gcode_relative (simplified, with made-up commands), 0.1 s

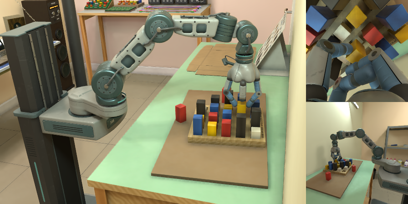R 666 86 966, 0 0 -100, 99 12 0, 28, tips 0 -25 158, -16 0 128, 0 22 158, 22 0 96. Base. Camera 803 -1115 1536, -34 84 -42, 94 35 -7

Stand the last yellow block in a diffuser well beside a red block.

G91 G1 X-0.4 Y0.8 Z-5.4 A-0.2 B0.3 C0.1 S12.9
